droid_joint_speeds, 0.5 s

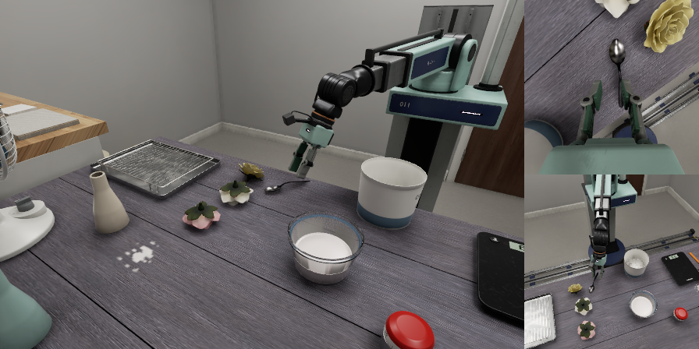R joints 19 85 77 34 -8 -61 19, 666 -238 60, 34 -25 -91, -58 -81 0, 32. Torso joints 624. Camera 1318 62 442, -74 -47 -49, -54 84 -1

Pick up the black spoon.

[0.05, 0.01, 0.002, 0.003, 0.05, -0.01, -0.12, 0.67, 0.000]
